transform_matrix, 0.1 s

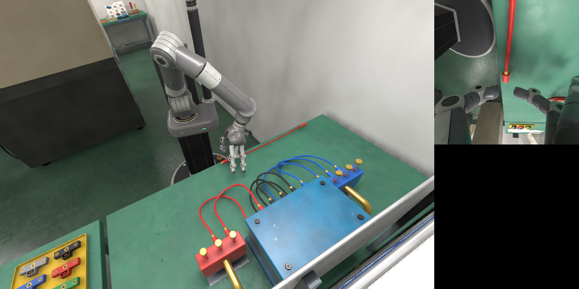R 359 182 52, 11 -44 -89, 97 26 0, 26, tips 0 -26 158, 30 125 157, 0 23 160, -30 125 157. Base. Camera 1047 119 811, -72 3 -70, 16 98 -12
matrix: -0.230 0.966 0.114 0.359 0.859 0.257 -0.444 0.182 -0.458 -0.004 -0.889 0.052; gripper: 0.026; thumb: 0.000 -0.026 0.158; index: 0.030 0.125 0.157; middle: 0.000 0.023 0.160; ring: -0.030 0.125 0.157
base: 0.000 0.000 0.000

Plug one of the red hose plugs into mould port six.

matrix: -0.245 0.962 0.122 0.361 0.854 0.274 -0.442 0.185 -0.458 -0.004 -0.889 0.030; gripper: 0.025; ring: -0.030 0.124 0.157
